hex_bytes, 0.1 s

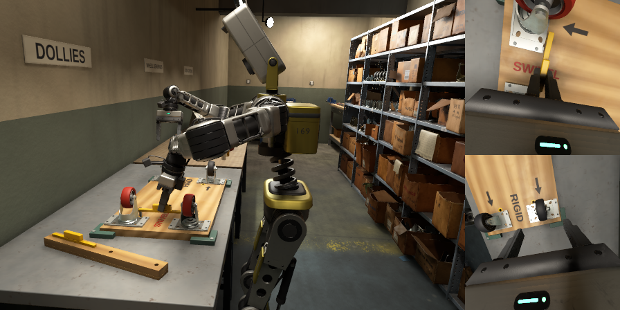R -280 264 1463, -3 95 -31, -100 0 8, 80. L -215 405 1003, -29 96 2, 8 0 100, 11. Base. Camera 470, 1 22 97, 100 -3 0

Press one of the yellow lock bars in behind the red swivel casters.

8008008008008008004657F17FF838800800800FFF800800800
